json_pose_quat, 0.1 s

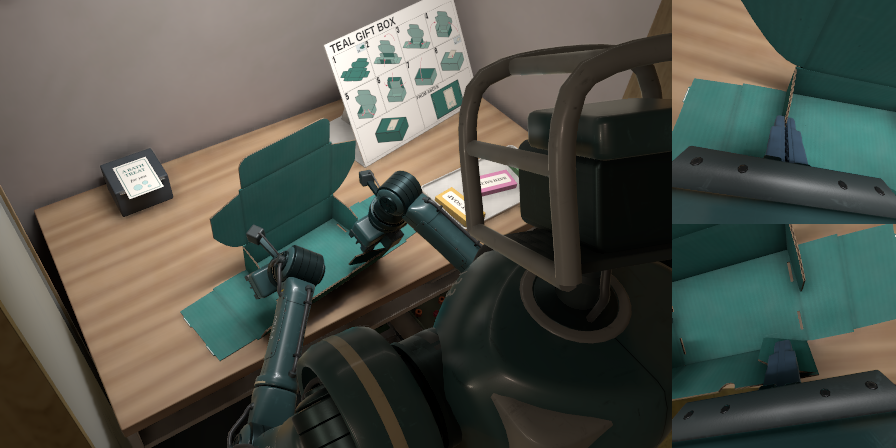R 515 -78 63, 32 7 -95, 21 -98 0, 0. L 549 133 54, 64 11 -76, 16 -99 -1, 2. Base. Camera -182 369 1000, 61 -33 -73, -47 -88 0
{"right": {"position": [0.515, -0.078, 0.063], "rotation": [0.020, -0.981, -0.103, -0.163], "gripper": 0.000}, "left": {"position": [0.549, 0.133, 0.054], "rotation": [0.031, -0.935, -0.073, -0.346], "gripper": 0.002}, "base": [0.000, 0.000, 0.000]}

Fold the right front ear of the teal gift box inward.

{"right": {"position": [0.507, -0.072, 0.058], "rotation": [0.020, -0.981, -0.103, -0.161]}, "left": {"position": [0.546, 0.133, 0.032], "rotation": [0.035, -0.941, -0.069, -0.330], "gripper": 0.000}}
